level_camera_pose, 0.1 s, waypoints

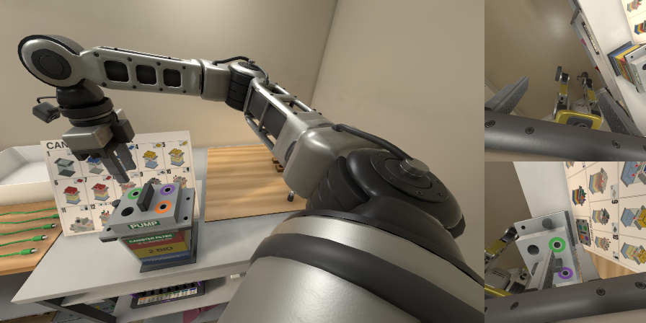R -259 238 271, 0 100 0, -17 0 99, 33. L -365 88 -42, 0 100 0, 59 0 81, 110. Base. Head -54 38. Camera 505, 0 61 79, 100 0 0
R435559318500600500483500599033 L409522240500600500559500581110 B500500500 E500500

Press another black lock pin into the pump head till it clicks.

R441558323501600500484500599036 B500500499 E504500
